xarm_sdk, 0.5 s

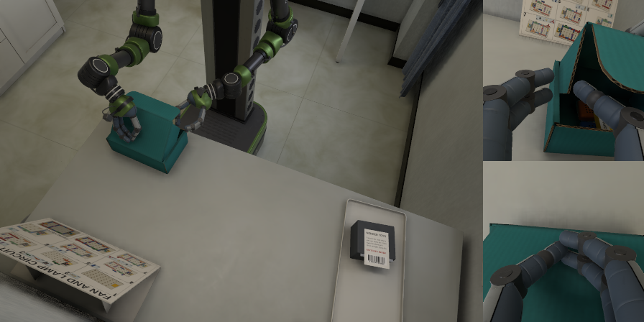R 611 -22 910, 34 25 -91, 19 -96 -19, 0, tips 0 -5 145, 12 5 146, -12 4 146. L 482 109 907, 98 -5 -18, -2 -99 15, 20, tips 0 19 145, 12 -18 146, -12 -18 146. Base. Camera 1042 563 1904, -46 -18 -87, -44 90 4
right.set_servo_cartesian([611.5, -22.2, 910.4, -168.1, -22.1, 6.7])
right.set_gripper_position(0)
right.move_thumb(0.0, -4.5, 144.6)
right.move_index(11.5, 4.8, 145.9)
right.move_middle(-11.5, 3.6, 146.2)
left.set_servo_cartesian([482.4, 109.0, 907.4, 139.7, -76.2, 38.0])
left.set_gripper_position(136)
left.move_thumb(0.0, 19.1, 145.4)
left.move_index(11.5, -18.0, 146.3)
left.move_middle(-11.5, -18.3, 146.2)
base.move(0.0, 0.0, 0.0)

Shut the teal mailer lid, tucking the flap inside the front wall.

right.set_servo_cartesian([611.2, -22.5, 908.8, -168.1, -22.0, 6.7])
right.move_thumb(0.0, -3.3, 144.2)
right.move_index(11.5, 3.8, 145.3)
right.move_middle(-11.5, 1.1, 145.9)
left.set_servo_cartesian([454.3, 137.5, 991.5, 155.7, -73.8, 19.3])
left.set_gripper_position(21)
left.move_thumb(0.0, 9.1, 145.4)
left.move_index(11.5, -10.2, 146.4)
left.move_middle(-11.5, -10.6, 146.3)
